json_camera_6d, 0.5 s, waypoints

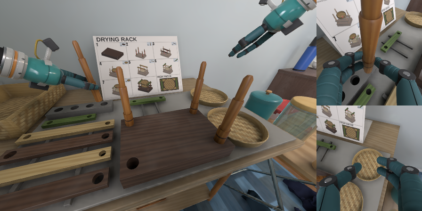R 280 -191 375, -38 35 86, 81 -32 49, 29, tips 0 -24 146, 12 23 147, -12 23 147. L -227 -67 361, 48 11 87, 81 32 -49, 17, tips 0 16 145, 12 -17 146, -12 -18 146. Base. Head -16 33. Camera 264, 0 -84 -55
{"right": {"position": [0.280, -0.191, 0.375], "rotation": [-0.449, -0.878, 0.166, 0.811, -0.322, 0.489], "gripper": 0.029, "thumb": [0.000, -0.024, 0.146], "index": [0.012, 0.023, 0.147], "middle": [-0.012, 0.023, 0.147]}, "left": {"position": [-0.227, -0.067, 0.361], "rotation": [0.334, -0.941, -0.059, 0.812, 0.319, -0.488], "gripper": 0.017, "thumb": [0.000, 0.016, 0.145], "index": [0.012, -0.017, 0.146], "middle": [-0.012, -0.018, 0.146]}, "base": [0.000, 0.000, 0.000], "head": [-0.272, 0.579]}

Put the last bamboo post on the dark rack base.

{"right": {"position": [0.280, -0.190, 0.375], "rotation": [-0.449, -0.878, 0.165, 0.811, -0.324, 0.487], "gripper": 0.030, "thumb": [0.000, -0.024, 0.146], "index": [0.012, 0.023, 0.147], "middle": [-0.012, 0.023, 0.147]}, "left": {"position": [-0.118, 0.002, 0.229], "rotation": [0.623, -0.779, -0.062, 0.532, 0.481, -0.696], "gripper": 0.002, "thumb": [0.000, 0.002, 0.139], "index": [0.012, -0.006, 0.142], "middle": [-0.012, -0.007, 0.142]}, "base": [0.000, 0.000, 0.000], "head": [-0.272, 0.579]}
